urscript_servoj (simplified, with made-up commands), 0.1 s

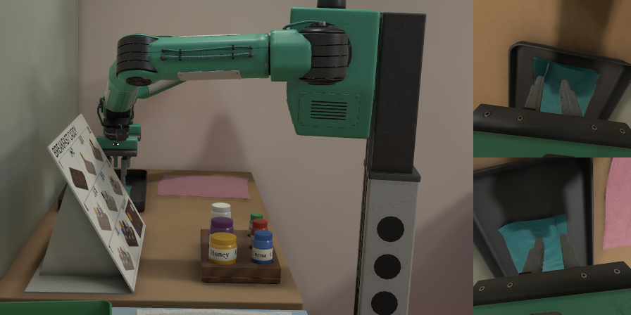R joints 82 44 -104 83 86 -70 -61, 649 -309 80, -1 0 -100, -98 -19 1, 26. L joints 87 1 -113 72 94 -67 -8, 606 -74 79, 0 0 -100, 98 20 0, 26. Torso joints 705. Base. Camera 103 1872 547, 9 -98 -19, -99 -10 4
right: servoj([1.4329, 0.7735, -1.8135, 1.4489, 1.5096, -1.2253, -1.0647])
right: rq_move(196)
left: servoj([1.5166, 0.0252, -1.9780, 1.2630, 1.6396, -1.1655, -0.1312])
left: rq_move(196)
set_torso([0.705])
set_base([0.000, 0.000, 0.0000])

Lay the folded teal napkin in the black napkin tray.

right: servoj([1.4328, 0.7728, -1.8131, 1.4476, 1.5105, -1.2258, -1.0656])
left: servoj([1.5070, 0.0245, -1.9814, 1.2612, 1.6327, -1.1594, -0.1295])
set_base([0.000, 0.000, 0.0001])
